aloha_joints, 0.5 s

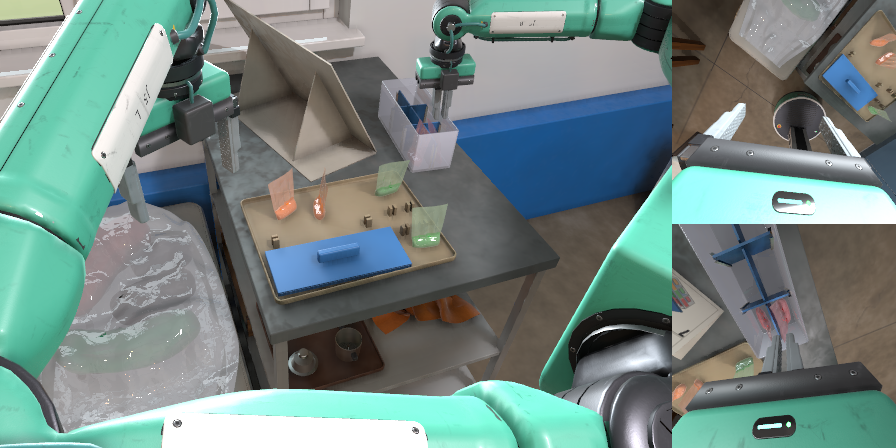R joints 98 58 -103 92 -88 88 -105, 608 -411 934, -6 -7 -100, -67 -74 9, 8. L joints 114 51 -90 104 -70 104 -125, 539 267 1159, 0 0 -100, 0 -100 0, 110. Torso joints 602. Base. Camera 128 510 1530, 46 -57 -68, -75 -66 5
[1.997, 0.890, -1.579, 1.807, -1.229, 1.818, -2.182, 1.00, 1.705, 1.016, -1.806, 1.603, -1.532, 1.528, -1.828, 0.07, 0.602, 0.000, 0.000, 0.000]

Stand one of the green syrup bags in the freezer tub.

[2.000, 0.889, -1.577, 1.805, -1.227, 1.821, -2.182, 1.00, 1.730, 0.968, -1.817, 1.650, -1.484, 1.507, -1.371, 0.24, 0.600, 0.000, 0.000, 0.000]
